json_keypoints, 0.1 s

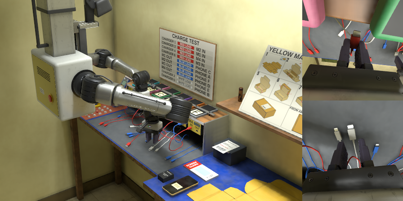R 365 -212 876, 0 0 -100, -44 90 0, 27. L 458 18 955, 1 0 -100, 0 -100 0, 15. Camera -680 -1661 1854, 54 75 -39, 81 -58 0
{"right": {"points": [365.9, -211.0, 996.3, 375.7, -232.5, 876.3, 355.1, -190.5, 876.2]}, "left": {"points": [457.5, 17.9, 1074.6, 458.2, 1.1, 954.5, 458.2, 35.9, 954.7]}}

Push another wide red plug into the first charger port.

{"right": {"points": [371.2, -208.7, 978.3, 380.8, -230.3, 858.3, 360.6, -188.1, 858.2]}, "left": {"points": [472.1, 19.8, 1071.6, 473.1, 8.9, 951.7, 473.1, 28.9, 951.5]}}
